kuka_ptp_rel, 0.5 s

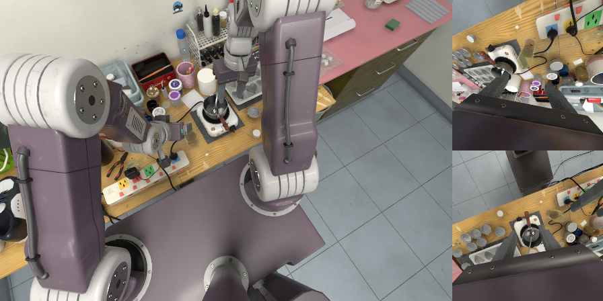R joints 17 24 119 9 38 -17, 377 -260 300, 2 10 -100, 12 99 10, 52. L joints -37 40 133 0 -28 6, 401 -64 235, 46 -34 -82, 52 85 -6, 87. Torso joints 779. Camera -8 -30 916, 34 -19 -92, -49 -87 0

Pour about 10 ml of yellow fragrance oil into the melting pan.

R: PTP_REL {A1 -1.28, A2 3.84, A3 0.63, A4 2.29, A5 -4.20, A6 0.43}
L: PTP_REL {A1 -1.84, A2 2.44, A3 9.20, A4 -0.33, A5 -20.63, A6 -5.59}
